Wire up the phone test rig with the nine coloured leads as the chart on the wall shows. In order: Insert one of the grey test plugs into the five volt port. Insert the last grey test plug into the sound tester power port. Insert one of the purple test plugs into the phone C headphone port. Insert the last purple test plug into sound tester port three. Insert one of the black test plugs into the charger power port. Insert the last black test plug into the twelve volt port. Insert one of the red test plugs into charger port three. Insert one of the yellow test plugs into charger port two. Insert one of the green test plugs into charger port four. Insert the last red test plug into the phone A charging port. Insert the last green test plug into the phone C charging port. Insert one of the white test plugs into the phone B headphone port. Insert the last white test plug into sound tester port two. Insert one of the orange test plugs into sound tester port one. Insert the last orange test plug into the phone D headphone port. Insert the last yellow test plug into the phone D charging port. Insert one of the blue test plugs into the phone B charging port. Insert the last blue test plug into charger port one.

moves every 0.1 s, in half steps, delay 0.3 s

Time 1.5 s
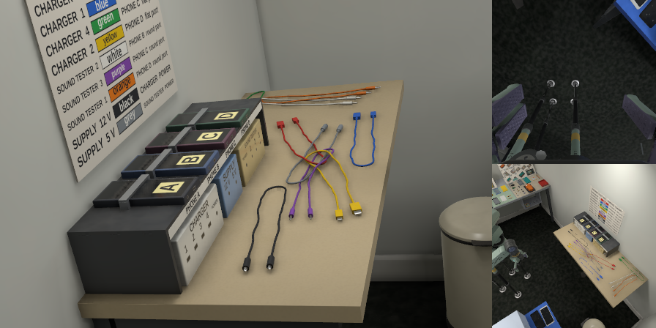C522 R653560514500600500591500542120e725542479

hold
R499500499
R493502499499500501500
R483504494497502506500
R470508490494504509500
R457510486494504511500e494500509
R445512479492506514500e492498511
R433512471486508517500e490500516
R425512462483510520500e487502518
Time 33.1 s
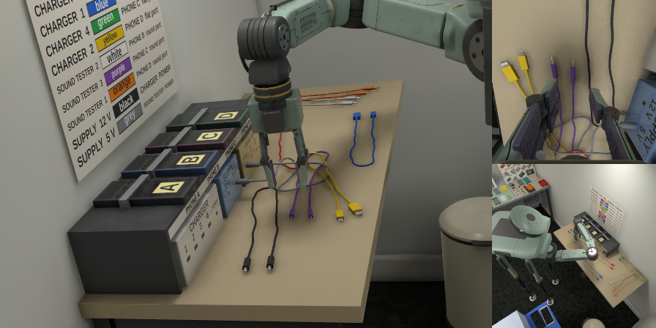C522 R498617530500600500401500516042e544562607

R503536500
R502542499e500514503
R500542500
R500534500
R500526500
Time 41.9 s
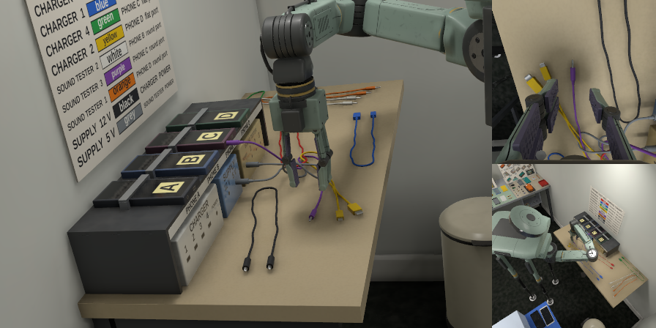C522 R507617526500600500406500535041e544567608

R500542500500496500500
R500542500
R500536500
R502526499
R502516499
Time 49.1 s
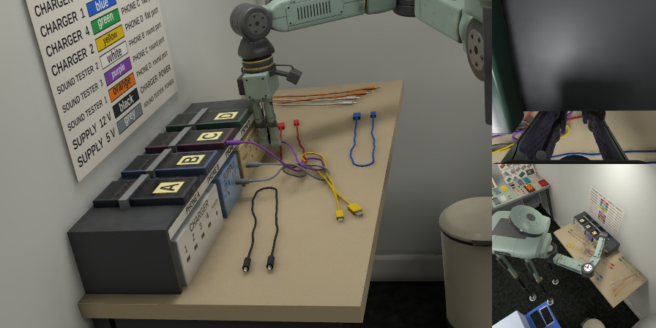C522 R492622597500600500526500596016e579564622

R518446462500480500500e507468496
R519436445500472500500e500466494
R514430433500464500500e491468492
R508430425500460500500e477468488
R499436418499458498500e460472484
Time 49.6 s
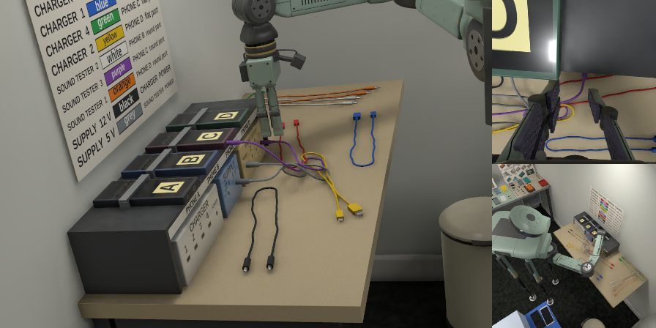C522 R496610589500600500513500599042e580558621

R490450414499458498500e446476480
R480468407499458498500e435484476
R474482401500458500500e426488471
R471494397500460500500e419496466
R471498394499460498500e420494460
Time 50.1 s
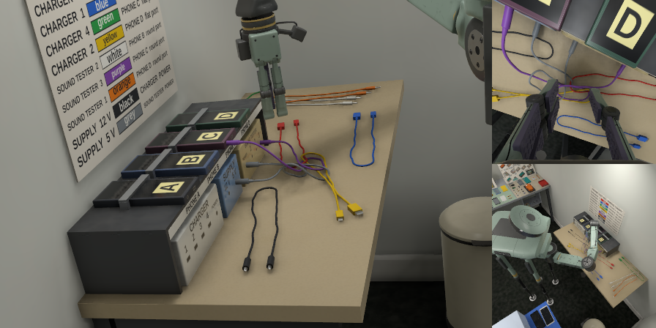C522 R495596568500600500476500597042e569551617

R470502392499458498500
R471500394498458501500
R472500395498458501500
R474502394498458501500
R475510398500458500500e429502437
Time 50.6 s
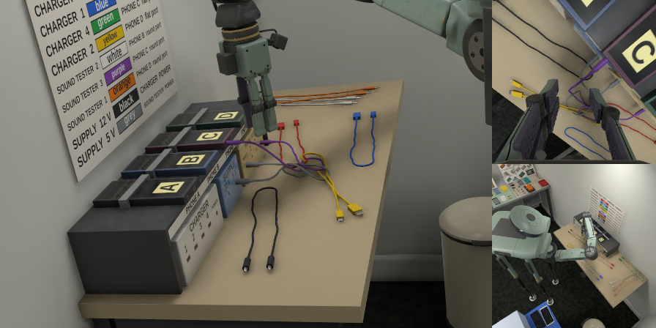C522 R487595541501600500442500582042e547549606

R477520402498458501500e436508439
R481538406498458501500e440518441
R486554415498460501500e448528447
R487566419498458501500e452536449
R488570424498458501500e456540451
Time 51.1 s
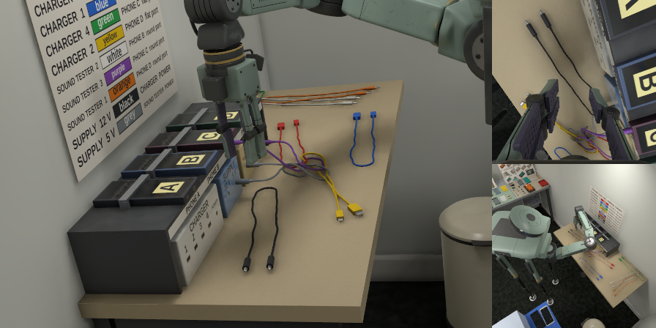C522 R481599514501600500416500554042e529551590

R490560430498464501500e462534451
R493546438498470501500e467526452
R493530454500476500500e478516464
R494514471498484501500
R498506486
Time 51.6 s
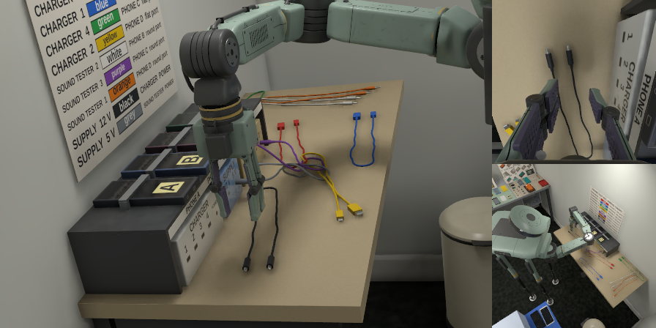C522 R478615494501600500402501521042e518560576

hold
R500500500
hold
hold
hold
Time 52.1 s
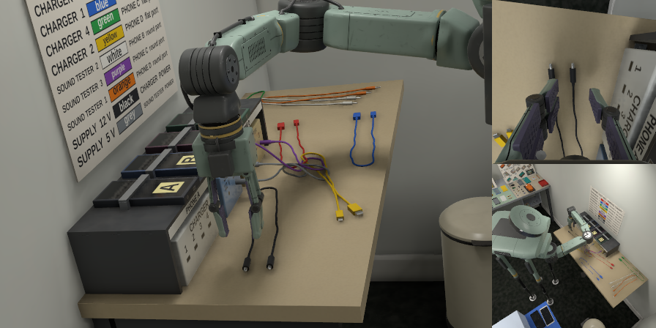C522 R478616491500600500401500516042e516561573

R500506500500500500479
R501514502
R503526500502498499500
R503536500500496500500
R502542499
R500542500500498500500
R500536500
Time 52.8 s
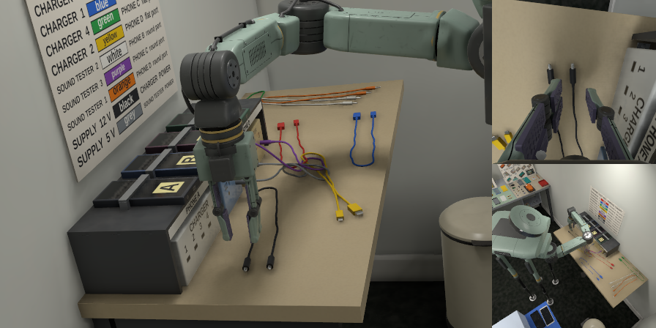C522 R478620491500600500401500515024e516564573

R500528500e499506498
R500518500e500502500
R500508500
R500504500
R500502500500500500479
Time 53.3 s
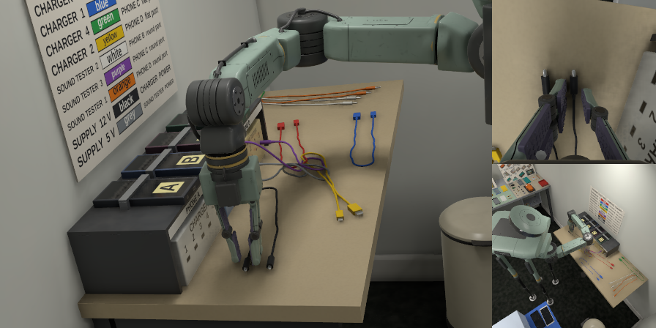C522 R478629491500600500401500514021e515567573

hold
hold
hold
hold
hold
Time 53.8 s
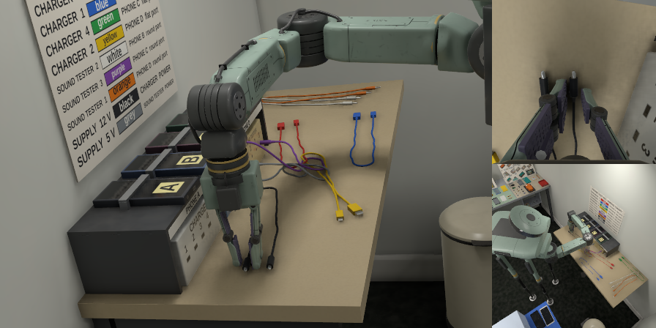C522 R478630491500600500401500514014e515568574

hold
hold
R500498500
R500492500
R500480500
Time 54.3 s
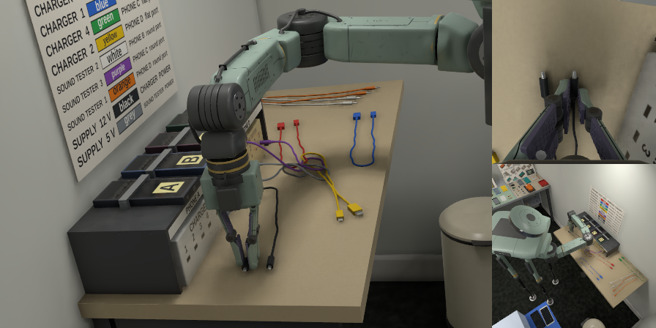C522 R478630491500600500401500514009e515568574

R500464503500508500500
R500448506500518500500
R501440517500532500500e512466514
R503434529500548500500e518458521
R505436546500562500500e525460533
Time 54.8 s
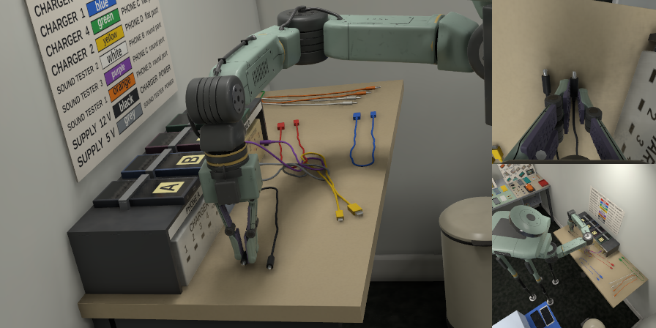C522 R478623492500600500402500520009e516565574

R505436556500572500500e531456537
R506434563502576499500e538454542
R506432563502578499500e539452537
R505446561499576498500e541462539
R505468559500576500500e538470536
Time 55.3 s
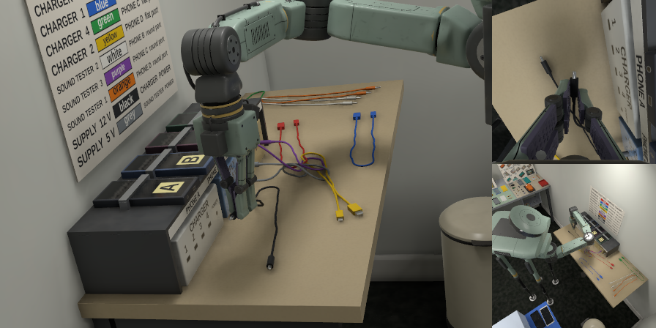C522 R479606504500600500427500569009e523554582

R504502549500578500500e531484531
R503534534502576499500e522494523
R498562520502570499500e509508514
R495576509500562500500e499520508
R493576504500548500500e494526505
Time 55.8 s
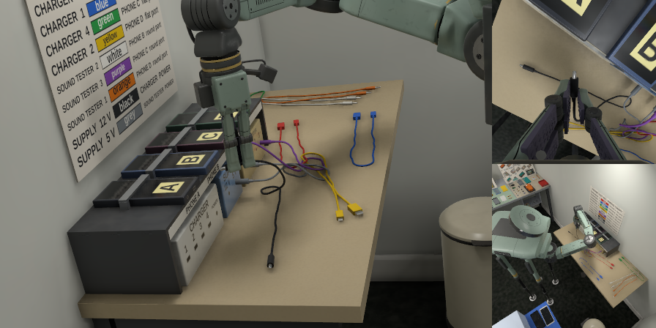C522 R480600516500600500481500598009e532547591

R487564503500534500500e493520501
R483548504498516501500
R481536505498506501500
R487522503
R491514502
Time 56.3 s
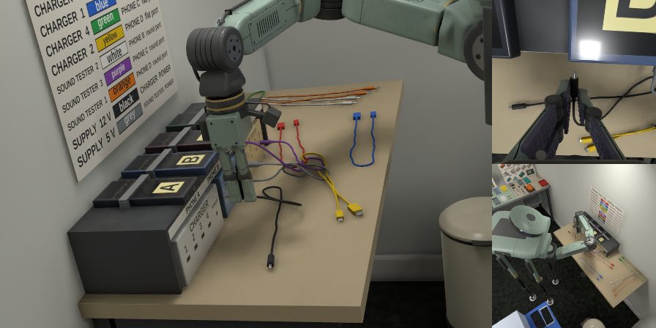C522 R478619519500600500526500597009e530553592

R496506501
hold
hold
R498500501
R496500501500498500500
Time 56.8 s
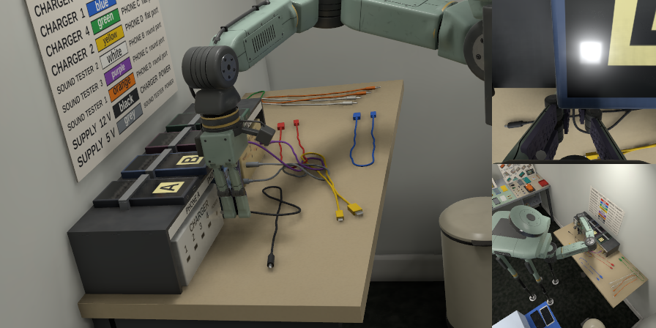C522 R476623519500600500526500597009e530555592

R494500502
R493500501
R493500501
R491500502
R487500503
R484500506501500502500
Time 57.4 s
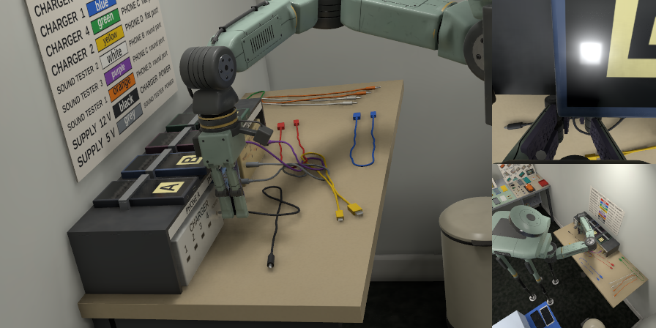C522 R474622520500600499525500597009e529555591

R481500505
R480500507
R481500505
R488500505
hold
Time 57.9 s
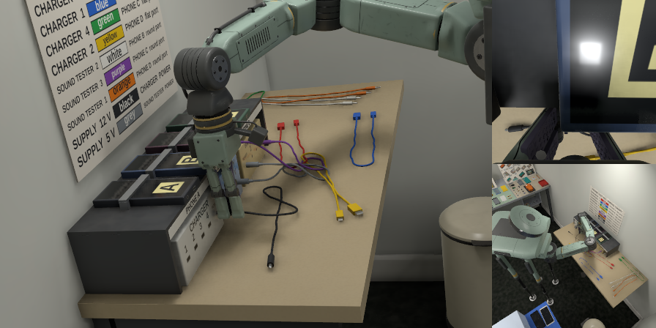C522 R472623520501600500525500597009e528556590

hold
R494500502
R500500500500500503510
R500500500500500503509
hold
hold
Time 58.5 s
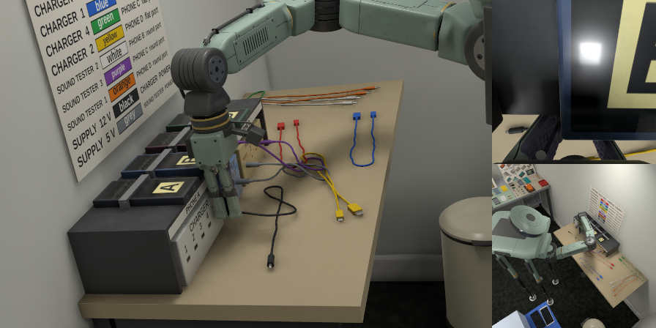C522 R472623520501600500525500597009e528556590

R500498500
R502492499
R504484499500498500524
R506468498500490500500e504482499
R506450498500480500500e506474498
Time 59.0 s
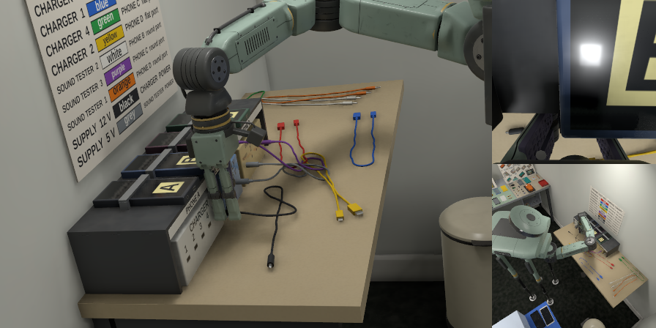C522 R472622520500600500525500597018e528556591

R506430498500464500500e507470496
R506416498500446500500e506472495
R508416491502432499500e502474490
R513428481502424499500e496482485
R520464465500424500500e487496482
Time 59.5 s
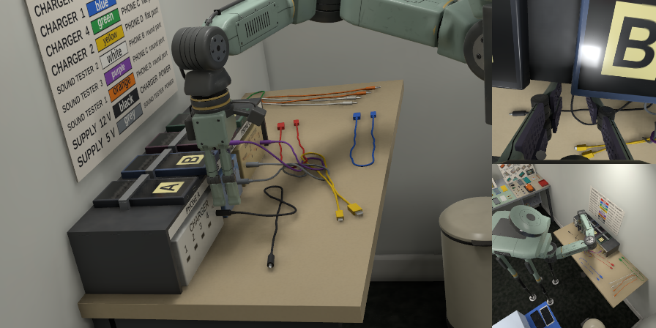C522 R473610520500600500506500600042e530550590

R523496452500422500500
R526534444502422499500
R525558440502422499500e468538475
R527570436499420498500e469544476
R528564437499422498500e469540469
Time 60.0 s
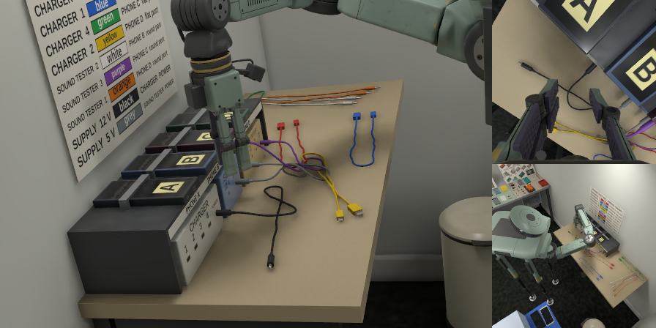C522 R478599512500600500442500581042e526551586

R529552439500428500500e471536469
R525538445500440500500e476524468
R521522459498456501500
R512510474498472501500
R505502488500486500500
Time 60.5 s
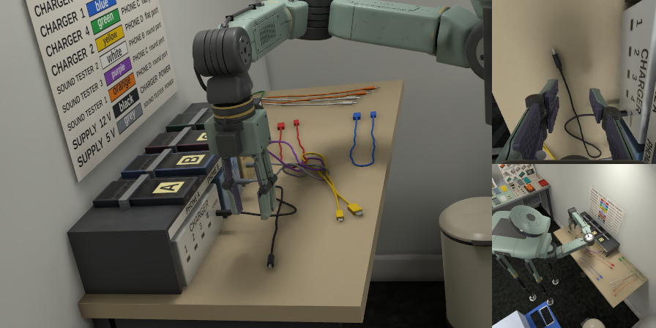C522 R485615495500600501403500522043e519560578

R502500496
hold
hold
R500506500500500500479
R500514500
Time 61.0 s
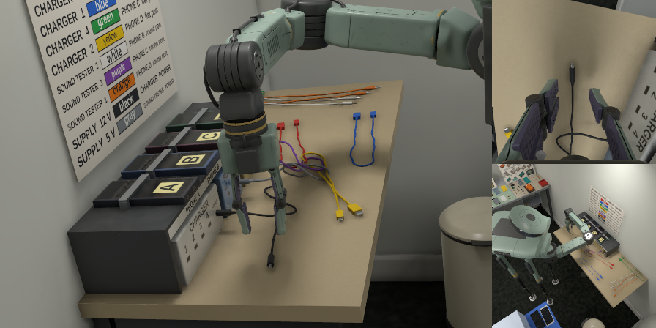C522 R487617491500600501400500509042e517561576

R503528500
R503536500
R503542500
R502542499
R501536502e500514503
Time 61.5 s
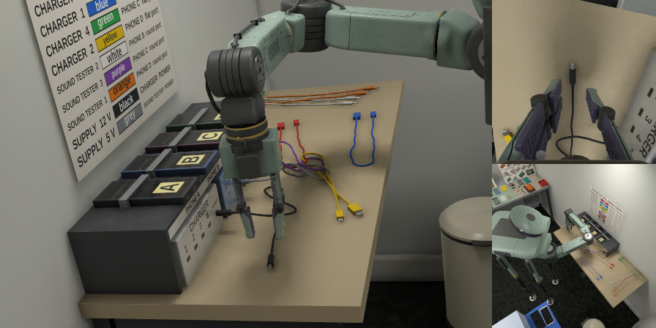C522 R487620491500600501400500509026e517564576

R500526500e501508504
R500518500e501506504
R500510500
R500504500
R500502500500500500490
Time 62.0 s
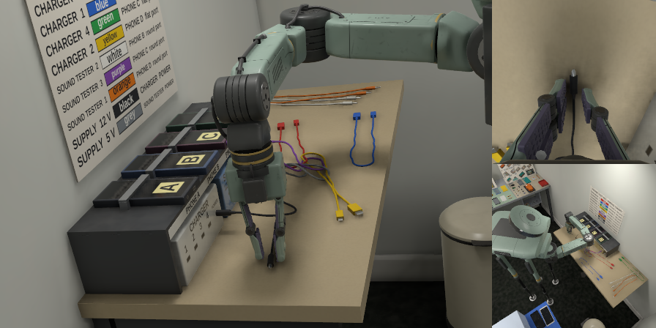C522 R488630491500600500400500509022e517567576

R500502500500500500490
R500502500500500500479
hold
hold
hold
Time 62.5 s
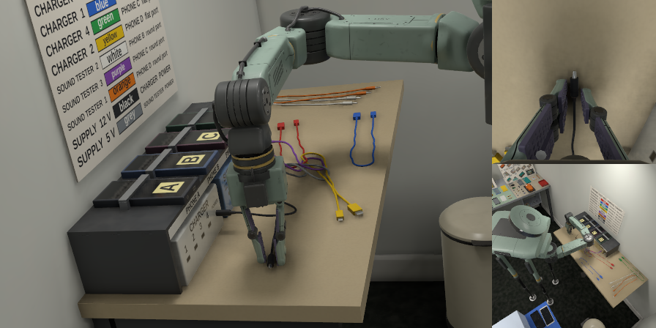C522 R488630491500600500400500509012e517568576

hold
hold
R500498500
R500492500
R500480500
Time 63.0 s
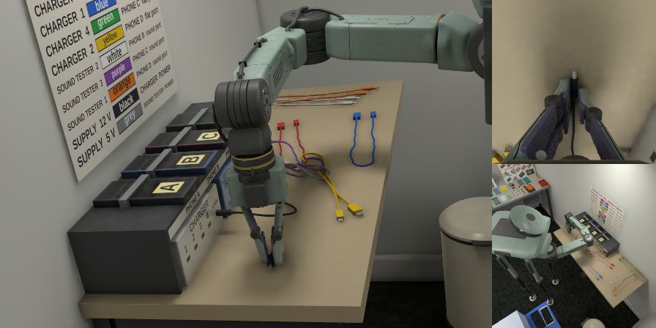C522 R488630491500600500400500509009e517568576

R500462503500506500500
R500446506500516500500
R499434517500530503500e513460512
R499426533500542503500e522450523
R497422549500554503500e532448535
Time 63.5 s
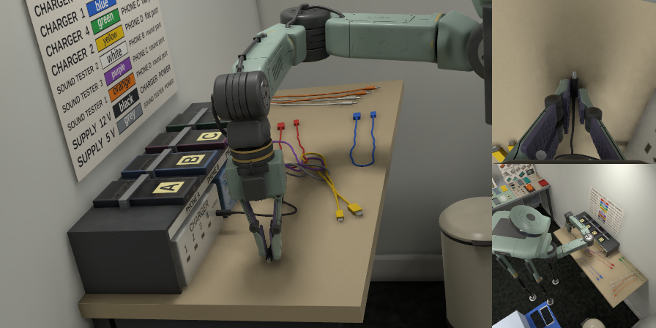C522 R488623492500600500401500514009e517565577

R496422561501562502500
R497426571504568502500
R496432576504570502500
R496448585504568502500e552456543
R497466589504566502500
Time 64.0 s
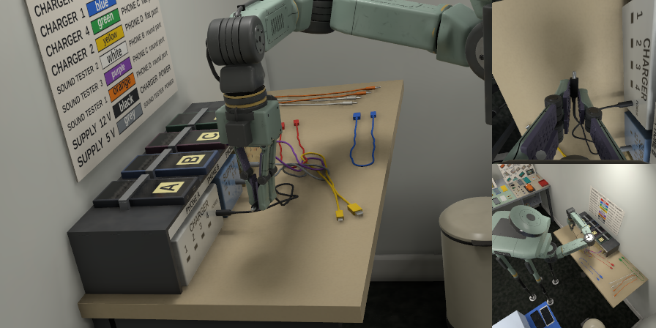C522 R487603504497600501419497559009e526552585

R496486595504568502500
R496504595504568502500
R496530576506566500500e538492533
R497550555506566500500e525496521
R496570532506562500500e508506509
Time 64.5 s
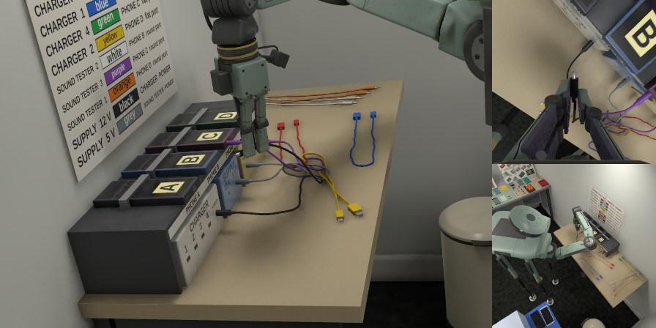C522 R486596528498600506469494595009e539545597

R494580515503556500500
R491580508503544500500
R485568504503528500500
R483550504501514502500
R483536504
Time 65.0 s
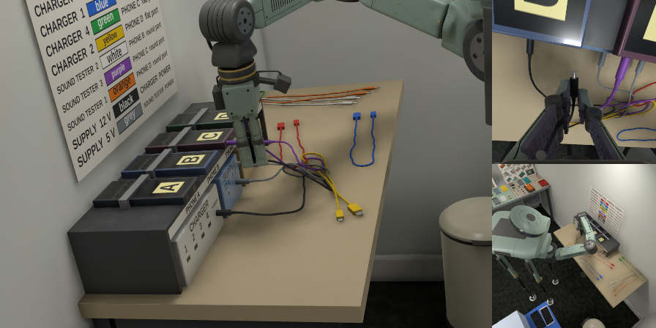C522 R485611536502600510517490598009e541548600

R487524503
R491512502
R496506501
Re502492499
hold
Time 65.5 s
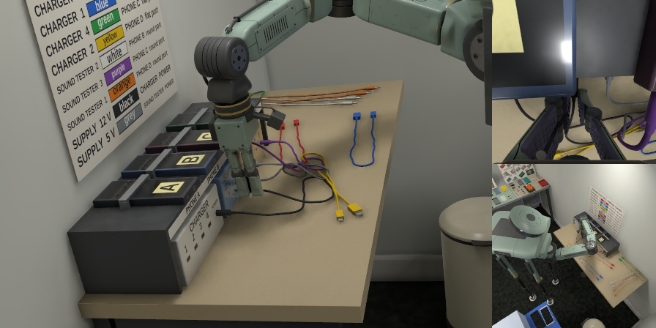C522 R481622537503599510526490596009e538553599

hold
R498498501500498500500
R497498503
R493498504500498500500
R491500502
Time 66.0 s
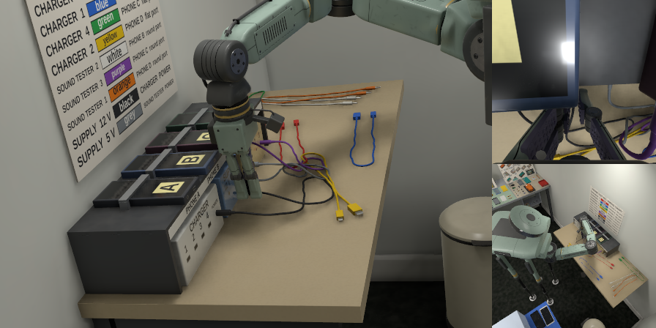C522 R481623537503599510526490596009e538552599

R490500503
R491500502
R488500502
R484498506
R481498505
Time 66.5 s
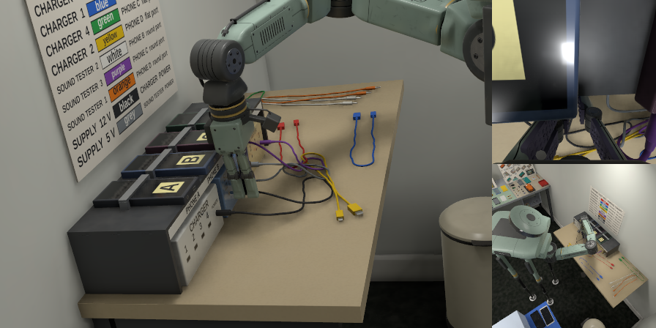C522 R479623538503599510524490596009e537553599

R480500507
R481500505
hold
hold
R494498502
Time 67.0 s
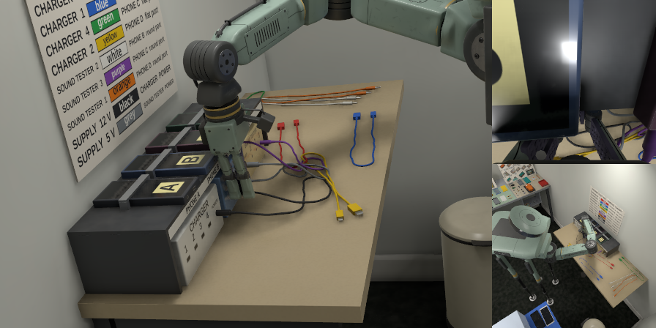C522 R476623538504599510524489596009e536553598

R500498500500500503510
R500498500500500503509
hold
R502500499
R502500499
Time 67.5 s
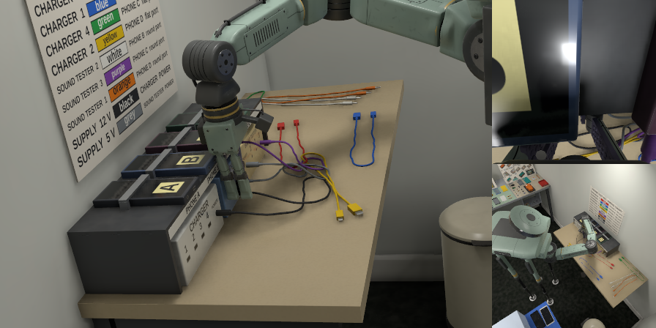C522 R476622538503599510524490596018e536553598

R503494500
R504484499500502500524
R506466498500504500500
R506448498500508500500
R504428499500514500500e512460495
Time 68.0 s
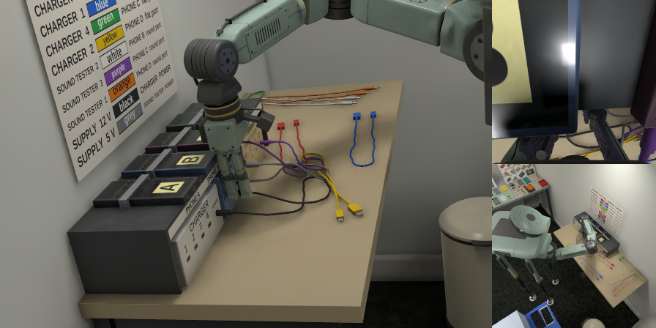C522 R477621538503599510525490596020e537553598

R506414500500520500500e515452493
R513412510498526501500e526452499
R524426522497528500500e536462512
R538448542497530500500e553472529
R549472558497530500500e560502546
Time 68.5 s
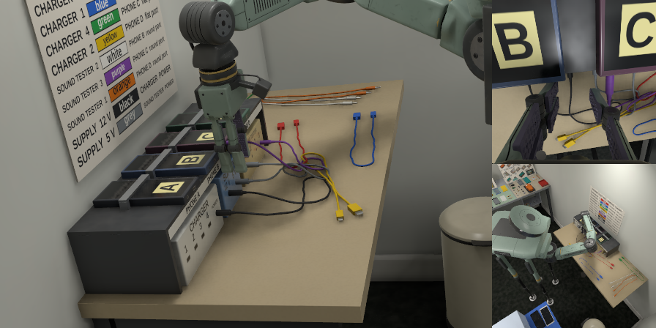C522 R479603539503600509538491592043e541543598

R553488576498530501500e567528558
R548498588498530501500e575526555
R541502599499530498500e581512547
R535502601499530498500
R528510599498530501500
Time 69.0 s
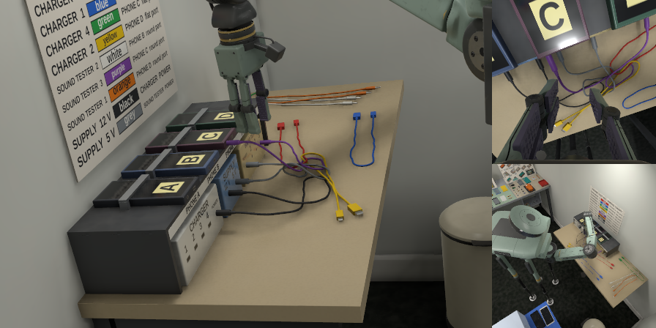C522 R490595555503600506562494578043e557543609

R527522597498530501500
R525538592500530500500
R524554584500530500500
R522566576501528502500e552528519
R522570576500530503500e550528516
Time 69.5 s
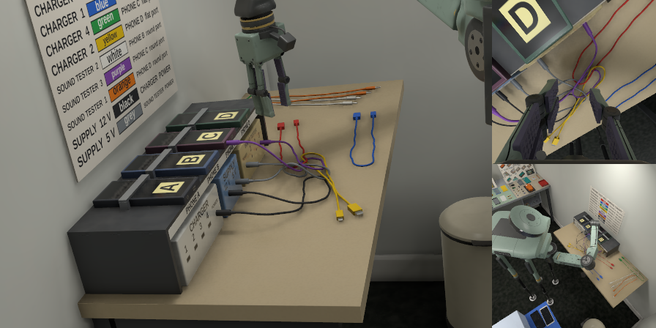C522 R498599580504600503581495559043e577548618

R522558579500530503500
R524542584500530503500
R529524593500530503500
R533510598500530503500
R530502598501530502500e545504501
